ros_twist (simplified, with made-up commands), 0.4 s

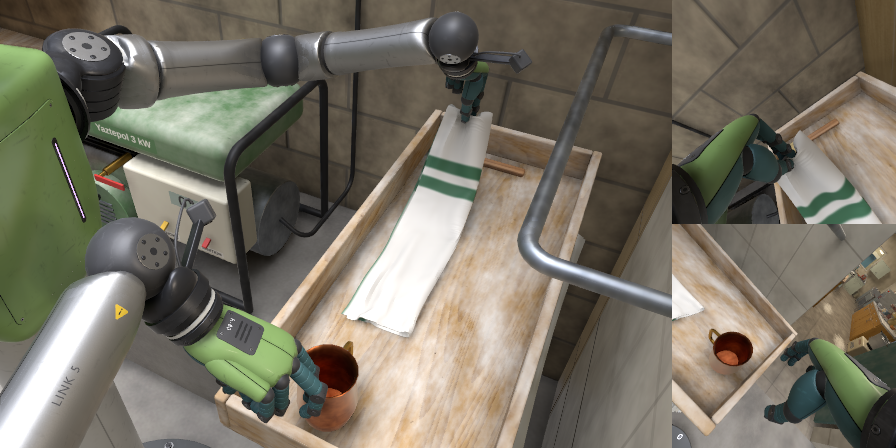R 439 -101 1083, 0 -1 -100, 100 4 0, 73, tips 15 3 125, 24 91 126, 6 91 126, -10 40 66, -21 39 60. L 598 542 1086, 3 7 -100, -21 -97 -8, 0, tips 14 -37 125, 24 -48 125, 7 -50 125, -10 -43 56, -22 -42 51. Camera 591 -405 1627, -19 72 -67, 97 26 1

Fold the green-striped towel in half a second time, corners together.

right_twist: {linear: {x: 0.000, y: 0.000, z: 0.000}, angular: {x: 0.00, y: 0.00, z: 0.00}}
right_gripper: {position: 0.073}
right_thumb: {thumb_x: 0.000, thumb_y: 0.000, thumb_z: 0.000}
right_index: {index_x: 0.000, index_y: 0.000, index_z: 0.000}
right_middle: {middle_x: 0.000, middle_y: 0.000, middle_z: 0.000}
right_ring: {ring_x: 0.000, ring_y: 0.000, ring_z: 0.000}
right_little: {little_x: 0.000, little_y: 0.000, little_z: 0.000}
left_twist: {linear: {x: -0.005, y: -0.014, z: 0.005}, angular: {x: 0.01, y: 0.00, z: 0.00}}
left_gripper: {position: 0.000}
left_thumb: {thumb_x: 0.000, thumb_y: 0.000, thumb_z: 0.000}
left_index: {index_x: 0.000, index_y: 0.000, index_z: 0.000}
left_middle: {middle_x: 0.000, middle_y: 0.000, middle_z: 0.000}
left_ring: {ring_x: 0.000, ring_y: 0.000, ring_z: 0.000}
left_little: {little_x: 0.000, little_y: 0.000, little_z: 0.000}
